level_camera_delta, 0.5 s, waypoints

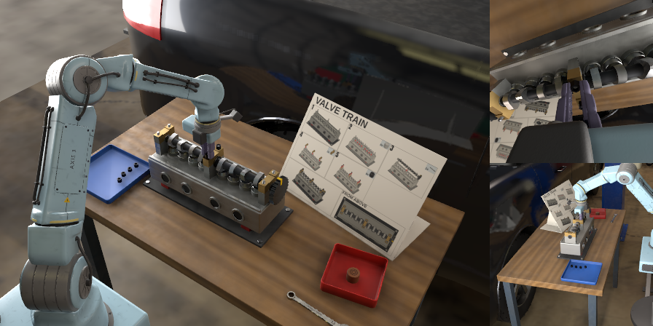R -98 839 1045, 0 100 0, -77 0 64, 12. Base. Camera 1030, 0 64 77, 100 0 0

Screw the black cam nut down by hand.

R500501500500500500515 B500501500
